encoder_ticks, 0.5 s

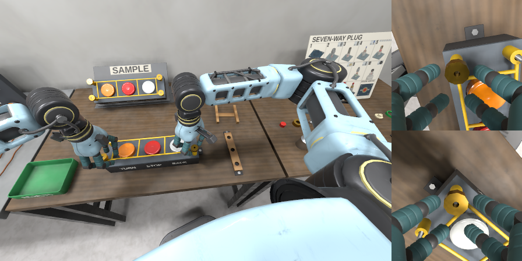R joints 86 46 -88 126 88 -91 -35, 364 -120 97, 0 0 -100, -42 91 0, 34, tips 18 -25 131, 19 25 131, -19 16 129, -19 -16 129. L joints 95 45 -97 113 -88 85 39, 431 142 97, 0 -1 -100, 89 -47 1, 34, tips 18 25 131, 19 -25 131, -19 -16 129, -19 17 129. Torso joints 686. Base. Camera 121 -30 528, 54 -24 -80, -41 -91 0
3029,2575,1052,3482,3047,1009,1646,34,18,-25,131,19,25,131,-19,16,129,-19,-16,129,3131,2565,945,3328,1049,3016,2493,34,18,25,131,19,-25,131,-19,-16,129,-19,17,129,686,0,0,2048

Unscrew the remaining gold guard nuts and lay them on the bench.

3022,2634,1054,3514,3045,1009,2522,33,18,-25,131,19,24,131,-19,24,131,-19,-25,131,3124,2622,950,3369,1038,3021,1573,33,18,25,131,19,-24,131,-19,-24,131,-19,23,131,688,0,0,2048
